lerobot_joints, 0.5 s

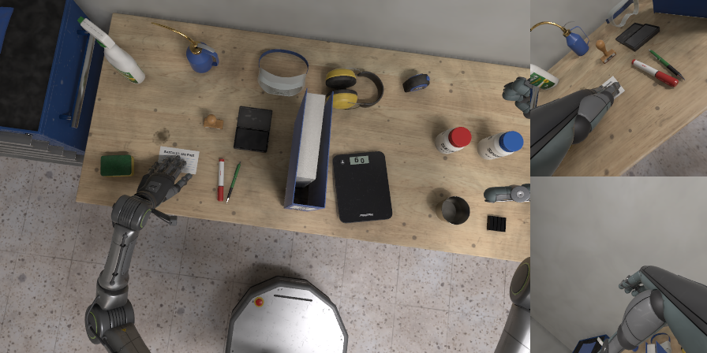R joints 87 33 88 62 -81 86, 705 -84 734, 13 97 -22, 99 -11 11, 114, tips 18 -13 147, 25 124 148, 5 125 149, -15 125 145, -33 123 122. L joints 22 49 100 51 -94 9, 599 497 19, -25 0 -97, -97 9 25, 36, tips 66 -123 88, 32 -171 115, 7 -185 119, -21 -172 116, -47 -144 105. Torso joints 757. Camera 569 209 1170, 12 0 -99, 13 -99 1
{"right_j1.pos": 87.2, "right_j2.pos": 33.5, "right_j3.pos": 88.4, "right_j4.pos": 62.2, "right_j5.pos": -80.8, "right_j6.pos": 85.7, "right_grip.pos": 100, "right_thumb_x.pos": 17.7, "right_thumb_y.pos": -12.6, "right_thumb_z.pos": 147.0, "right_index_x.pos": 25.1, "right_index_y.pos": 124.1, "right_index_z.pos": 148.4, "right_middle_x.pos": 4.7, "right_middle_y.pos": 124.6, "right_middle_z.pos": 149.1, "right_ring_x.pos": -14.9, "right_ring_y.pos": 125.1, "right_ring_z.pos": 144.7, "right_little_x.pos": -33.4, "right_little_y.pos": 123.0, "right_little_z.pos": 122.4, "left_j1.pos": 21.6, "left_j2.pos": 48.9, "left_j3.pos": 99.6, "left_j4.pos": 50.8, "left_j5.pos": -93.6, "left_j6.pos": 9.5, "left_grip.pos": 32, "left_thumb_x.pos": 66.0, "left_thumb_y.pos": -123.5, "left_thumb_z.pos": 88.0, "left_index_x.pos": 31.8, "left_index_y.pos": -170.6, "left_index_z.pos": 115.3, "left_middle_x.pos": 6.7, "left_middle_y.pos": -184.7, "left_middle_z.pos": 119.2, "left_ring_x.pos": -20.9, "left_ring_y.pos": -172.4, "left_ring_z.pos": 116.0, "left_little_x.pos": -47.1, "left_little_y.pos": -143.9, "left_little_z.pos": 104.5, "t1.pos": 756.5}

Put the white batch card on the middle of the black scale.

{"right_j1.pos": 87.2, "right_j2.pos": 33.4, "right_j3.pos": 88.2, "right_j4.pos": 62.0, "right_j5.pos": -80.8, "right_j6.pos": 85.6, "right_grip.pos": 100, "right_thumb_x.pos": 17.7, "right_thumb_y.pos": -12.6, "right_thumb_z.pos": 147.0, "right_index_x.pos": 25.1, "right_index_y.pos": 124.1, "right_index_z.pos": 148.4, "right_middle_x.pos": 4.7, "right_middle_y.pos": 124.6, "right_middle_z.pos": 149.1, "right_ring_x.pos": -14.9, "right_ring_y.pos": 125.1, "right_ring_z.pos": 144.7, "right_little_x.pos": -33.4, "right_little_y.pos": 122.9, "right_little_z.pos": 122.4, "left_j1.pos": 8.4, "left_j2.pos": 58.7, "left_j3.pos": 114.5, "left_j4.pos": 59.1, "left_j5.pos": -89.0, "left_j6.pos": 19.1, "left_grip.pos": 29, "left_thumb_x.pos": 66.0, "left_thumb_y.pos": -123.5, "left_thumb_z.pos": 88.0, "left_index_x.pos": 32.3, "left_index_y.pos": -170.7, "left_index_z.pos": 115.2, "left_middle_x.pos": 6.9, "left_middle_y.pos": -178.3, "left_middle_z.pos": 125.5, "left_ring_x.pos": -20.9, "left_ring_y.pos": -172.6, "left_ring_z.pos": 115.5, "left_little_x.pos": -47.3, "left_little_y.pos": -146.6, "left_little_z.pos": 101.0, "t1.pos": 756.3}
